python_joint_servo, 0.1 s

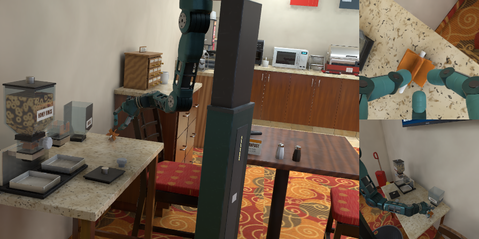R joints 33 5 85 66 -54 97, 524 -132 79, 51 8 -86, -79 -37 -50, 24, tips 0 -20 152, 18 10 152, -17 10 152. Torso joints 722. Base. Camera -677 1449 585, 46 -86 -22, -87 -49 8
arm.servo_j([0.579, 0.080, 1.480, 1.151, -0.943, 1.691])
arm.gripper.move(0.024)
arm.move_thumb(0.000, -0.020, 0.152)
arm.move_index(0.018, 0.010, 0.152)
arm.move_middle(-0.017, 0.010, 0.152)
torso.move(0.722)
base.move(0.000, 0.000, 0.000)

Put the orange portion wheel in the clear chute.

arm.servo_j([0.571, 0.085, 1.464, 1.155, -0.931, 1.680])
arm.gripper.move(0.023)
arm.move_thumb(0.000, -0.019, 0.152)
arm.move_index(0.017, 0.010, 0.152)
arm.move_middle(-0.017, 0.009, 0.153)
